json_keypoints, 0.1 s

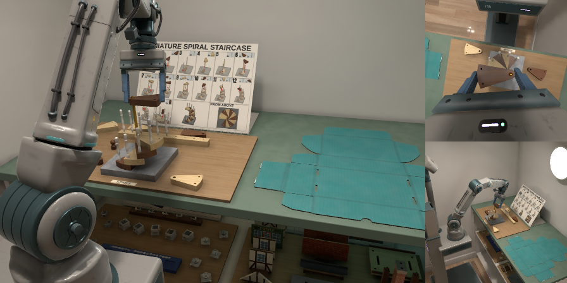R 508 28 204, -40 -9 -91, -20 98 0, 81. Camera -319 -363 511, 87 23 -44, 23 -97 -3
{"arm": {"points": [555.3, 38.5, 313.2, 517.8, -21.0, 203.8, 497.4, 77.5, 203.4]}}

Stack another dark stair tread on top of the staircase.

{"arm": {"points": [555.3, 38.4, 277.2, 516.8, -16.2, 167.6, 498.5, 72.8, 167.4]}}
